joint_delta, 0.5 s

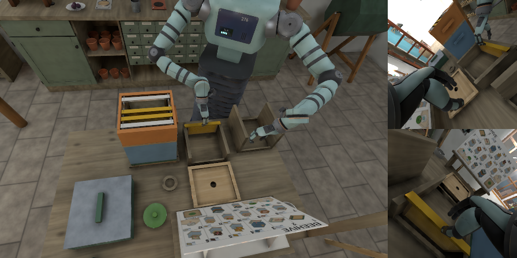R joints 46 32 -79 105 34 -72 86, 383 -13 133, 0 0 -100, 88 48 0, 26, tips 13 20 104, 18 59 106, 4 59 105. L joints 40 62 -42 93 109 -66 -18, 489 261 264, 0 0 -100, -49 87 0, 31, tips 12 -18 104, 18 -61 105, 4 -61 105. Torso joints 342. Base. Camera 1032 82 985, -56 -12 -82, -33 94 8

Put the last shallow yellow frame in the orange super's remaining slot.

R484491492469469532491501t500500500i500499500m500500500 L500500500500500500500501t500501500i500500500m500500500
